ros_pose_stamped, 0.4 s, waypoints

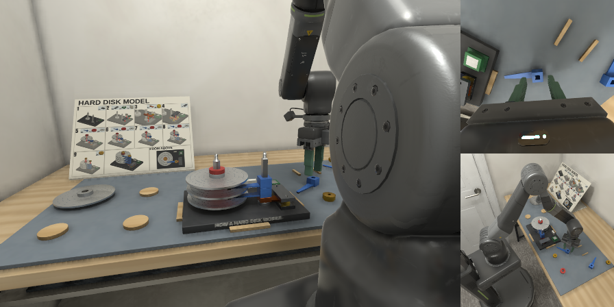R 480 -247 56, -1 0 -100, 42 -91 0, 44. Base. Camera -23 175 261, 92 -32 -24, -34 -94 -3
pose: {position: {x: 0.4802, y: -0.2467, z: 0.0565}, orientation: {x: -0.977, y: -0.213, z: 0.003, w: 0.001}}
gripper: {position: 0.0437}
base: {forward: 0.0000, left: 0.0000, turn_left: 0.000}

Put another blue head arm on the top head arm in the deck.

pose: {position: {x: 0.4784, y: -0.2472, z: 0.0304}, orientation: {x: -0.977, y: -0.212, z: -0.002, w: 0.002}}
gripper: {position: 0.0377}
base: {forward: -0.0001, left: 0.0000, turn_left: 0.000}
